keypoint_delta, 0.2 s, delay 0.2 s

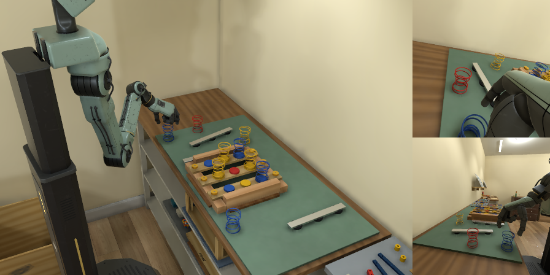R -202 993 1770, 3 95 30, 100 -1 -8, 50, tips 20 9 149, 19 103 150, 8 52 89, -13 49 79. Camera 1112, 0 52 85, 100 1 0

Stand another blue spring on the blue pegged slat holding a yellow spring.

R499515502493499503502500502t500500500i500499500m500500500r500500499
